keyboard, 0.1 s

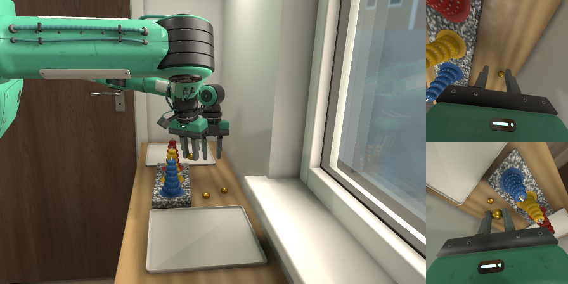R -58 359 1001, 9 98 17, -88 0 48, 25. L 6 407 1131, 2 100 -8, 97 0 25, 38. Base. Camera 516, 1 30 95, 100 -2 0

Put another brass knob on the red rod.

R> a9 r7 w1 q3 x8 L> d8 f7 s11 k2 q7 l1
